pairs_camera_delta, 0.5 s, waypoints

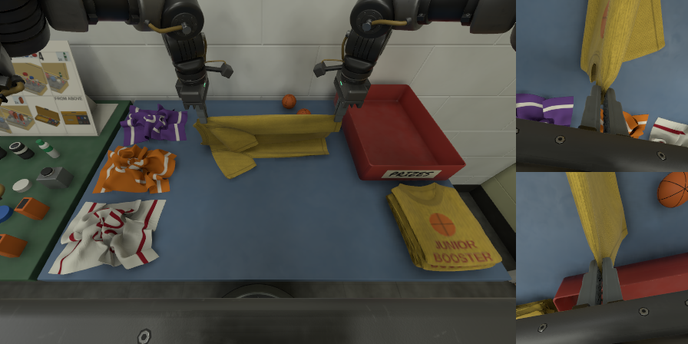R 234 -163 618, 0 57 82, -1 -82 57, 4. L -158 -158 614, 0 57 82, 0 82 -57, 6. Base. Head 0 54. Camera 1359, 0 -58 -81

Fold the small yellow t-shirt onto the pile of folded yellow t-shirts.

R: position x=+0 y=+53 z=+4 rotation rx=+8.3 ry=+0.2 rz=+0.1 grip=-4 | L: position x=+0 y=+53 z=+4 rotation rx=+8.6 ry=-0.1 rz=+0.1 grip=-2 | base forward=+0 left=+0 turn_left=+0.0 | head pan=-0.1 tilt=+0.0
